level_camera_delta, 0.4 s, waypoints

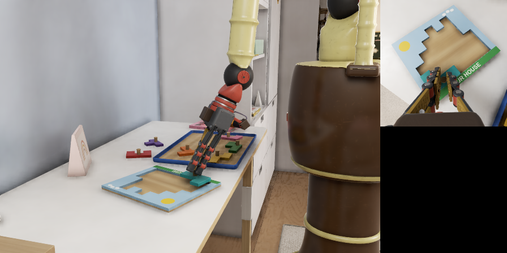R 10 342 1038, -44 89 -12, -27 0 96, 12. Camera 400, 0 22 98, 100 1 0

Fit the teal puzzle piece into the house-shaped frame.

R499506499500500500495
